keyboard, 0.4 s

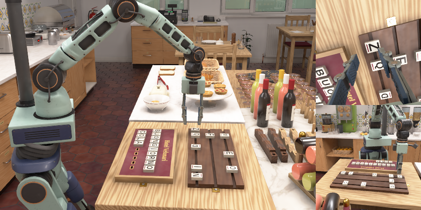R 139 560 1433, -1 100 0, 100 1 -8, 47. Base. Camera 629, 0 33 95, 100 1 0

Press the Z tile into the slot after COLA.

> d13 f11 w7
